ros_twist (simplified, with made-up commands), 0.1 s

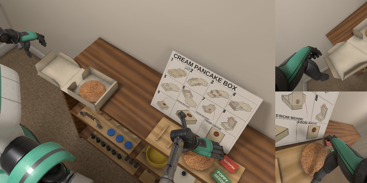R 548 -495 809, 0 0 -100, 64 -77 0, 96, tips 15 -37 107, 21 130 107, 4 131 108, -12 131 104, -31 125 83. L 477 420 898, 8 -1 -100, -100 3 -8, 74, tips 15 -2 125, 21 -91 125, 4 -91 125, -13 -92 122, -28 -94 108. Base. Camera 13 -578 1948, 45 35 -82, 61 -79 0

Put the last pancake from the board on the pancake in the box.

right_twist: {linear: {x: -0.003, y: 0.005, z: -0.120}, angular: {x: 0.00, y: 0.00, z: 0.00}}
right_gripper: {position: 0.096}
right_thumb: {thumb_x: 0.000, thumb_y: 0.000, thumb_z: 0.000}
right_index: {index_x: 0.000, index_y: 0.000, index_z: 0.000}
right_middle: {middle_x: 0.000, middle_y: 0.000, middle_z: 0.000}
right_ring: {ring_x: 0.000, ring_y: 0.000, ring_z: 0.000}
right_little: {little_x: 0.000, little_y: 0.000, little_z: 0.000}
left_twist: {linear: {x: 0.000, y: 0.000, z: 0.000}, angular: {x: 0.00, y: 0.00, z: 0.00}}
left_gripper: {position: 0.074}
left_thumb: {thumb_x: 0.000, thumb_y: 0.000, thumb_z: 0.000}
left_index: {index_x: 0.000, index_y: 0.000, index_z: 0.000}
left_middle: {middle_x: 0.000, middle_y: 0.000, middle_z: 0.000}
left_ring: {ring_x: 0.000, ring_y: 0.000, ring_z: 0.000}
left_little: {little_x: 0.000, little_y: 0.000, little_z: 0.000}
cmd_vel: {linear: {x: 0.000, y: 0.000}, angular: {z: 0.00}}
